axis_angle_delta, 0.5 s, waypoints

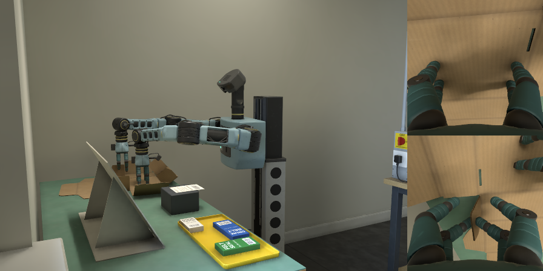R 618 -125 56, 0 0 -100, -2 100 0, 49, tips 19 -32 131, 19 33 131, -19 6 125, -19 -7 126. L 527 21 15, 0 0 -100, -1 100 0, 112, tips 19 66 131, 19 -65 131, -19 -66 131, -19 66 131. Base. Camera 590 1737 456, -20 -97 -13, -98 21 -1

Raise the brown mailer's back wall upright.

right position: -3.2 0.0 0.4; rotation: 0.01 -0.70 0.72 6.0; gripper: 5.0; thumb: 0.0 0.0 0.0; index: 0.0 0.0 0.0; middle: 0.0 -1.6 -1.0; ring: 0.0 1.5 -0.9
left position: -0.1 0.2 -0.8; rotation: 0.43 0.89 -0.16 0.3; gripper: 10.1; thumb: 0.1 0.1 -0.1; index: 0.0 0.7 0.3; middle: 0.0 0.6 0.1; ring: 0.0 -0.7 0.2
base: 0.0 0.0 0.0
